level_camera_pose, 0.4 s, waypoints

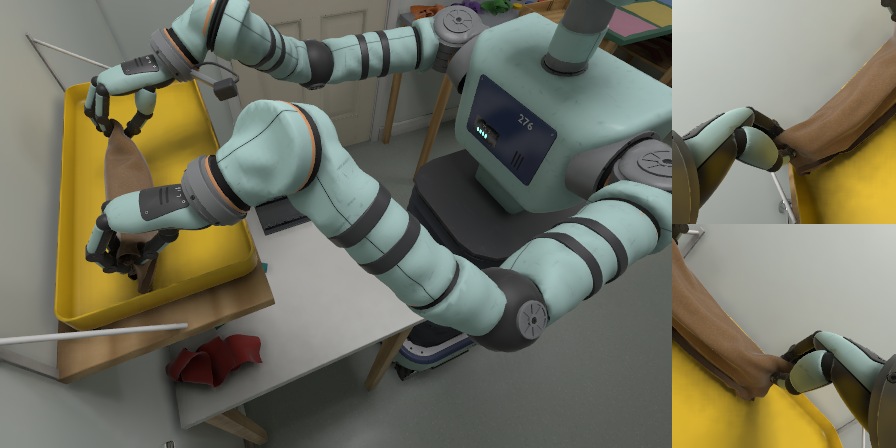R -287 307 375, -42 88 -22, -78 -47 -41, 1, tips 14 34 103, 18 48 105, 3 49 105. L -199 307 179, -44 88 -16, 83 47 30, 0, tips 13 -36 102, 18 -48 104, 3 -48 104. Base. Camera 709, 2 80 59, 100 -3 0
R428577344458588478422453459001t500500500i500500500m500500500 L450577295456588484583547530000t500500500i500500500m500500500 B500500500

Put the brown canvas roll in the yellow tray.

R429579344458588478422453459000t501508497i499495498m500498499 L451579295456588484583547530000t501496499i500504499
